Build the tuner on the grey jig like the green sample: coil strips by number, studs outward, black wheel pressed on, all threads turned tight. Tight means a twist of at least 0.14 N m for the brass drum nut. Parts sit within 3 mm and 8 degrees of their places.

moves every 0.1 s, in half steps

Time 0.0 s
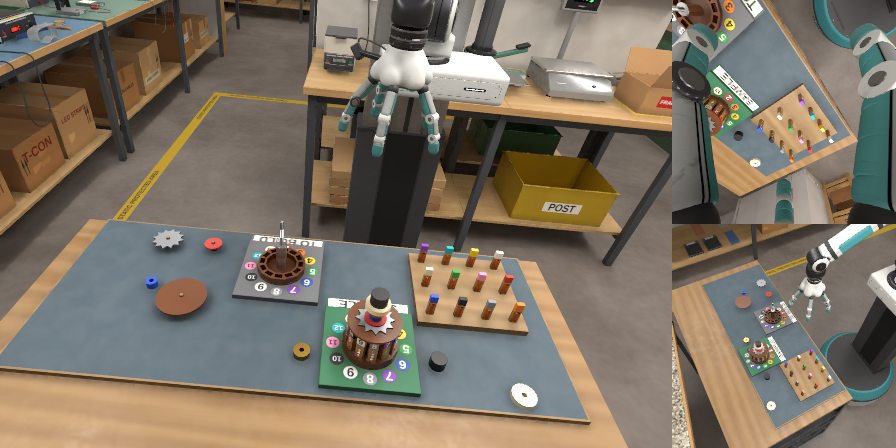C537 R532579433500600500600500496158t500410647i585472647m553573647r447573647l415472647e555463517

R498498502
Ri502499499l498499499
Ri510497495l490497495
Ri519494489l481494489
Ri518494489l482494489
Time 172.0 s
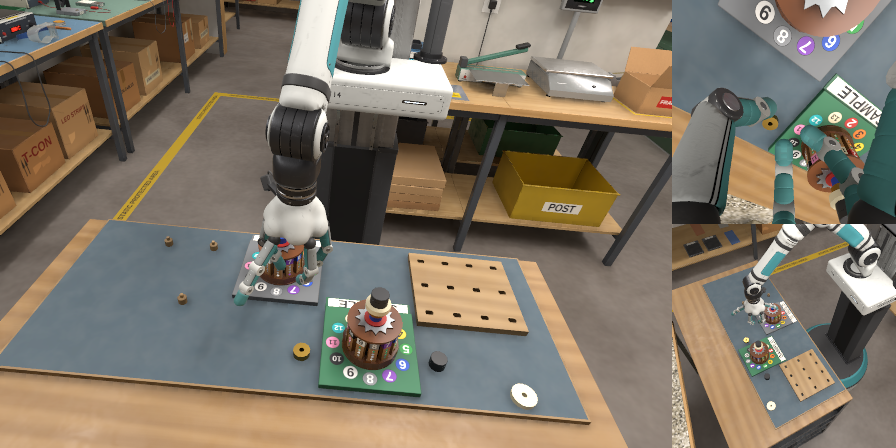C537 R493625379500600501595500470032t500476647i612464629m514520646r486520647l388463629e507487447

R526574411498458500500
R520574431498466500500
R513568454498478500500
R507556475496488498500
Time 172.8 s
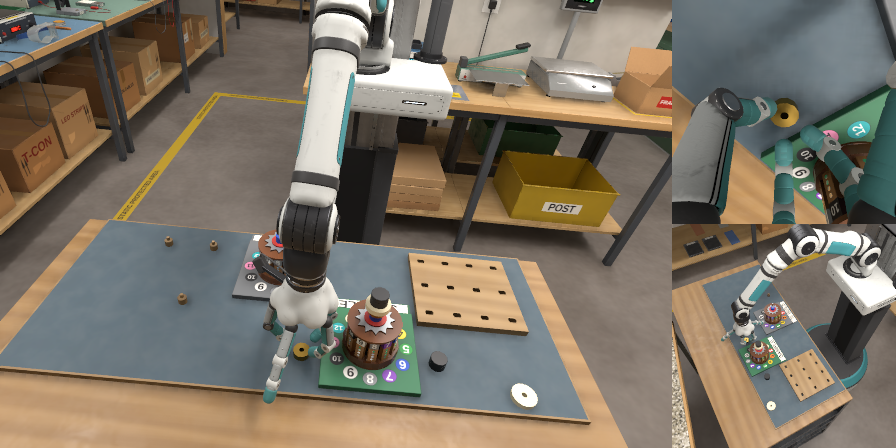C537 R498647362500600500600500497032t500476647i612464629m514520646r486520647l388463629e508510432

hold
hold
R498504504
R498508504
R498508502
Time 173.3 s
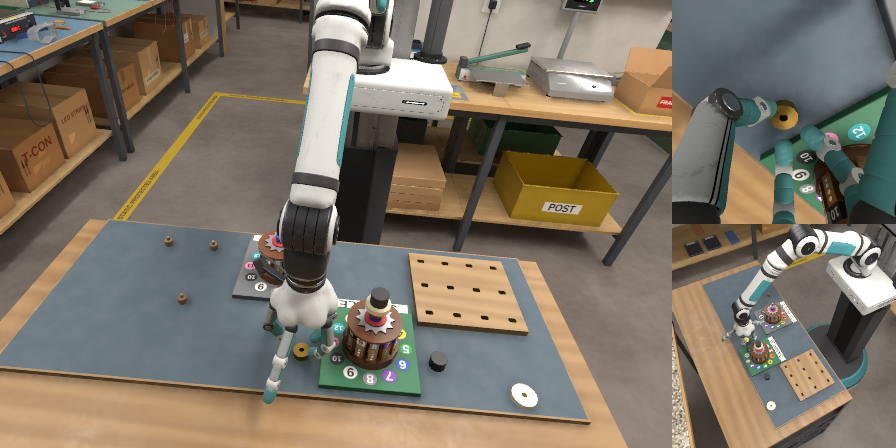C537 R498648362500600500600500497032t500476647i612464629m514520646r486520647l388463629e508511432

R500508500
R500508502
R500508502
R498508502
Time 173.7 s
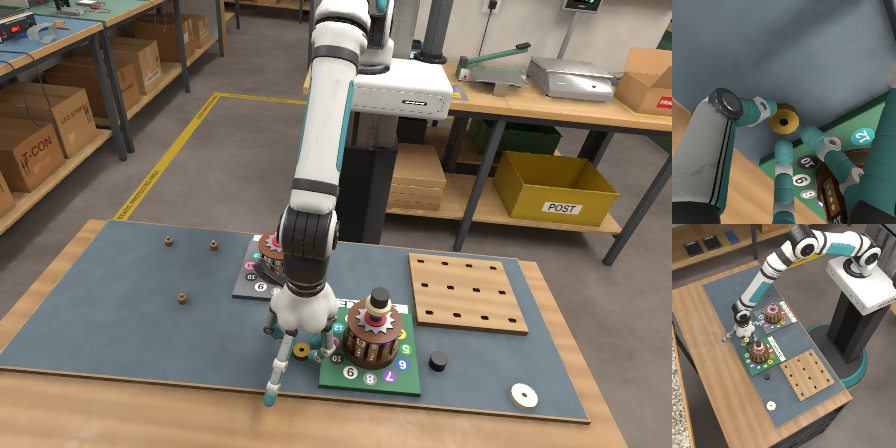C537 R498650362500600500600500497032t500476647i612464629m514520646r486520647l388463629e508512431

R498508502t500503500m499498500r502498500
R498504502t500505500m497496500r503496500
R498502502t500505500r503495500
Rt500505500m497496500r504495500
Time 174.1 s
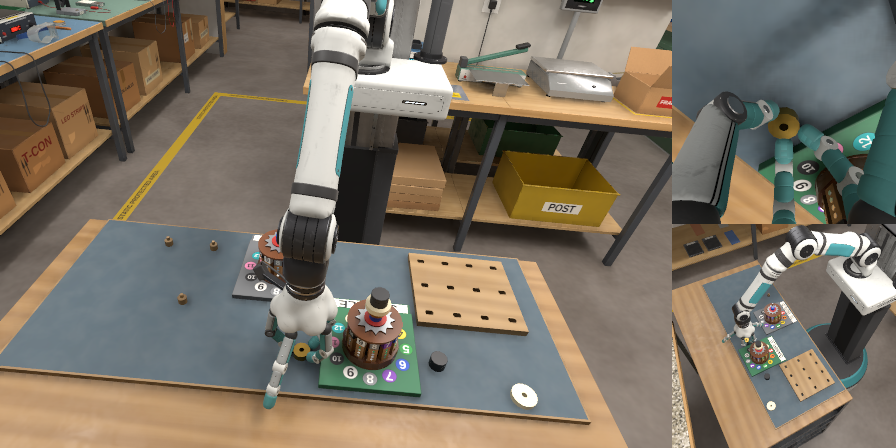C537 R498652362500600500600500497026t500479647i612464629m513517647r487517647l388463629e508513431

Rt500502499m499499499r501498499
Rt500506496i499500501m497496497r504495496l502501502
Rt500511494i497501503m494492495r507491494l504501504
Rt500513493i494502505m493490494r508490493l506502505
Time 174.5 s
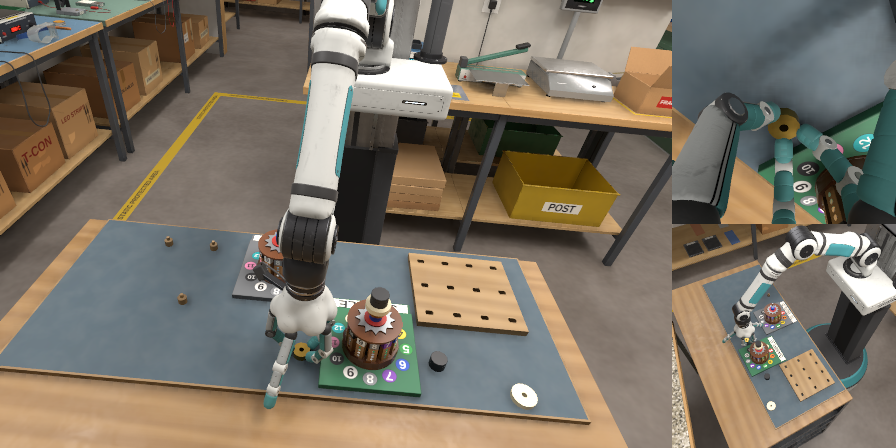C537 R498652362500600500600500497023t500481646i611464631m512516646r488516647l390464631e508513430

Ri494502505l506502505
Ri494502505l506502505
Ri494502505l506502505
Ri494502504m493492495l506502504
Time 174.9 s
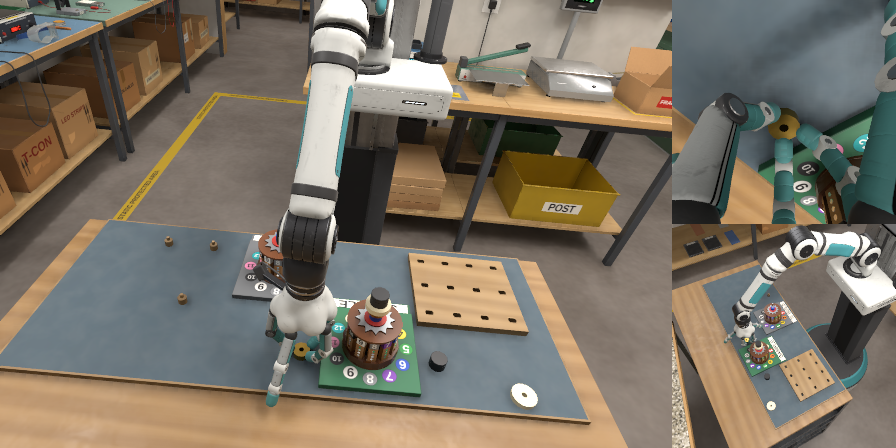C537 R498652362500600500600500497023t500481646i604467637m512516646r488516646l397466637e508513430

Ri494502504l506502504
R500492502i493502504l506502504
R500472502i493502504l507502504
R499450506500498500500i494502504l507502504
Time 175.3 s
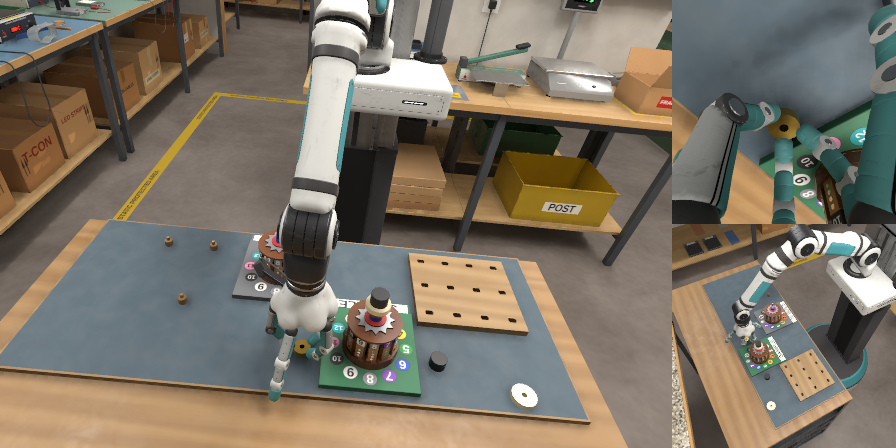C537 R498648362500600500600500497023t500481646i596469641m512516646r488516646l405469642e508512431

R494432517500492500500i495501503
R488420534500484500500i495501503l505502502
R482414556500474500500i495501502
R478416577500466500500
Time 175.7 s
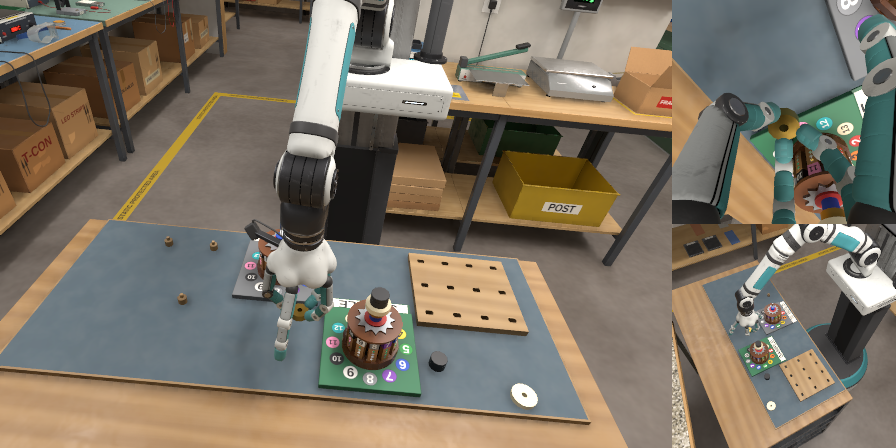C537 R496631371500600499599500512023t500481646i590470644m512516646r488516646l411471645e508497439

R472422590502460500500
R470430596502454500500
R469440598502452500500
R469450600502454500500
